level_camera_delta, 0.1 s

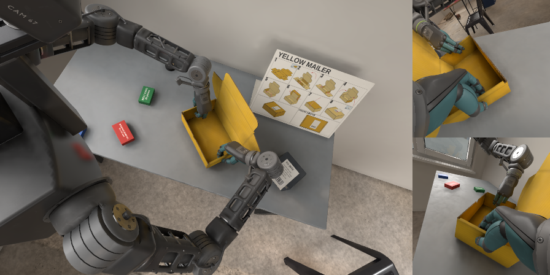R 190 858 222, -28 96 -9, -55 -8 83, 3, tips 18 42 122, 24 61 124, 6 59 124, -10 44 55. L 78 863 441, -12 97 23, -45 -26 86, 9, tips 16 -37 123, 24 -60 125, 6 -61 123, -10 -43 56. Base. Camera 913, 13 93 34, 99 -14 0

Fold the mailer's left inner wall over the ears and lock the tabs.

R498507499499500500497t501529484i498486494m499483491r500500500 L498504499501501501492t503466481i497517493m499515493r500500500 B500500500
